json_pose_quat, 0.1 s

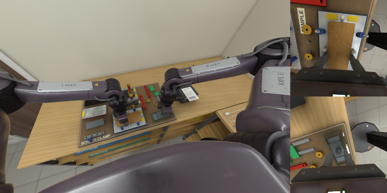R 368 -209 63, 0 0 -100, -98 20 0, 34. L 399 35 46, 0 0 -100, -100 -1 0, 73. Base. Camera 126 -22 626, 57 -16 -81, -27 -96 0
{"right": {"position": [0.368, -0.209, 0.063], "rotation": [0.001, -0.631, 0.776, 0.000], "gripper": 0.034}, "left": {"position": [0.399, 0.035, 0.046], "rotation": [0.003, 0.710, -0.704, 0.001], "gripper": 0.073}, "base": [0.000, 0.000, 0.000]}

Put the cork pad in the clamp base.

{"left": {"position": [0.399, 0.035, 0.041], "rotation": [0.001, 0.710, -0.704, -0.001], "gripper": 0.067}}
